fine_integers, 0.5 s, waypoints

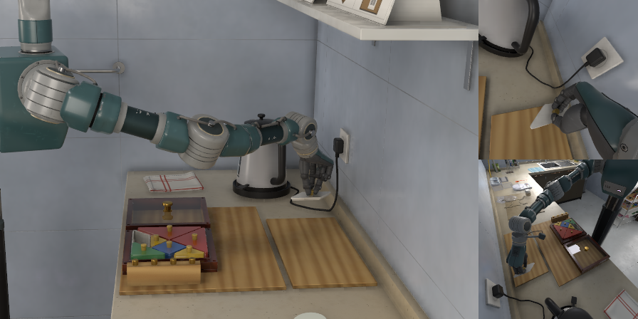R 756 -25 104, 0 0 -100, 82 57 0, 6, tips 16 38 123, 24 59 124, 6 59 124, -10 43 56, -22 42 51. Base. Camera -150 -1790 744, 35 90 -27, 93 -36 2
75609,-2536,10355,14587,27819,-78,620,1601,3799,12274,2371,5912,12441,605,5927,12442,-996,4283,5596,-2178,4161,5114,0,0,0

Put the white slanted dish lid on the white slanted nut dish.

75583,-2596,15052,14591,27818,-80,0,1604,4445,12072,2280,5654,12354,597,5603,12313,-996,4290,5576,-2115,4077,5182,8,-1,0
